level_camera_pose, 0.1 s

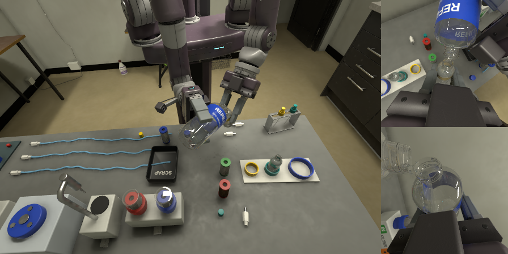R 9 324 274, 28 -5 -96, 7 -99 8, 62. L 82 385 374, -38 79 -47, -78 0 63, 33. Base. Camera 596, -5 75 66, 100 7 0
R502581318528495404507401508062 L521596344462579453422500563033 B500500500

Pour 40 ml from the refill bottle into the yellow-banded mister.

R502581319528495404507401508053 L520596344462579452422500562000
